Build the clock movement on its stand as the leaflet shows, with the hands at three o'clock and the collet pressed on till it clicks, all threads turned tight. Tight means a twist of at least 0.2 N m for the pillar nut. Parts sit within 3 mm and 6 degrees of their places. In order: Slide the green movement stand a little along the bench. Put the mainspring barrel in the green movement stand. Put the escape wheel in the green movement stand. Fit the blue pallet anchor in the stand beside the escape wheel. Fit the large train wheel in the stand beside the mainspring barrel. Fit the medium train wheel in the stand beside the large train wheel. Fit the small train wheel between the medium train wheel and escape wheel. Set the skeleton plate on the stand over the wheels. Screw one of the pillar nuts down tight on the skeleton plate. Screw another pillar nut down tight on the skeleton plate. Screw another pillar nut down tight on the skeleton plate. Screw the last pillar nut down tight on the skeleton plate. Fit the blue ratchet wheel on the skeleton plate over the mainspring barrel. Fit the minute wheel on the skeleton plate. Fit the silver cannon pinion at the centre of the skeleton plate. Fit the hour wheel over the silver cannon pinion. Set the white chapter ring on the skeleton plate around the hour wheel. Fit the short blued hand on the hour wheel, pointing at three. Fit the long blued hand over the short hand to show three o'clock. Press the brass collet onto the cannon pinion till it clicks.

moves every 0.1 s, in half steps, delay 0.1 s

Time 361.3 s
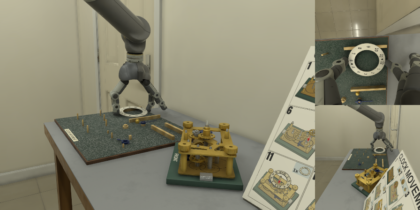C513 R477557490495599511592500540101t500434676i530614666m500558678r470611668e426442412

R500454498t500506500i500492505m500493500r500495503
R500456500t500502500i500515489m500505500r500511492
R500468500i500515489
R500484500t500500499i500514489r500512491
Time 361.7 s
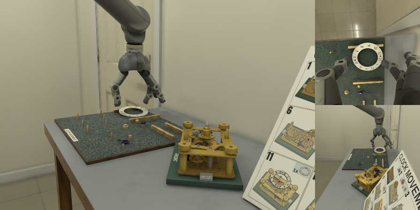C513 R477549489495599512592500540088t500439676i530610668m500551678r470609670e425438411

R500496500r500507494
Rr500505496
R500500500500502500500t500506500m500495500r500506495
R504500499500508500500t500512499m500489499
